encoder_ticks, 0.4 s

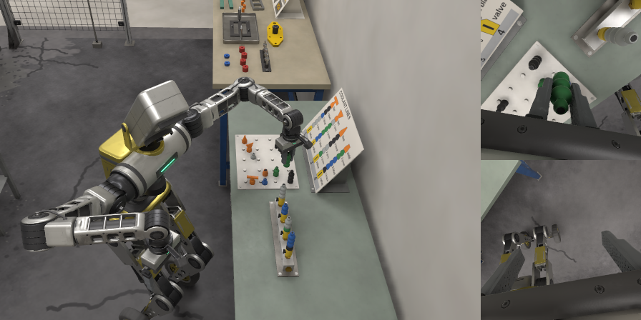R joints -10 121 29 116 -55 91 -143, 335 -315 1093, 0 0 -100, 0 -100 0, 110. L joints 101 80 -94 106 -87 96 0, 386 407 964, 0 1 -100, -43 -90 -1, 25. Torso joints 375. Base. Camera 829 -810 2193, -34 63 -70, 86 50 3
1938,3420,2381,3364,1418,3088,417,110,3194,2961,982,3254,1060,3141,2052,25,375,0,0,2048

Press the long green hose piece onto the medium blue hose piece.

1940,3422,2382,3360,1422,3092,415,110,3225,2770,984,3214,1108,3152,2218,0,373,0,0,2048
